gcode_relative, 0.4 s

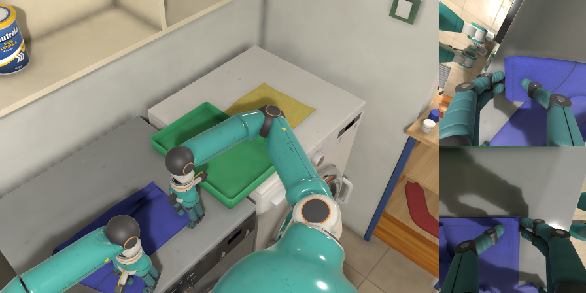R 419 -102 19, 0 0 -100, -100 -3 0, 28, tips 0 -23 146, 12 22 147, -12 22 147. L 360 115 18, 1 0 -100, 88 48 1, 28, tips 0 23 146, 12 -22 147, -12 -22 147. Base. Camera -121 309 1003, 48 -49 -72, -72 -69 -1

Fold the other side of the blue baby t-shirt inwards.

T1 G91 G1 X0.2 Y0.1 Z-3.8
T1 M100 (index) 0.0 -1.1 0.0
T1 M100 (middle) 0.0 -1.2 0.0
T2 G91 G1 X-0.1 Y-0.1 Z-2.8 A0.0 B0.0 C0.0 S26.5
T2 M100 (thumb) 0.0 -1.6 -0.8
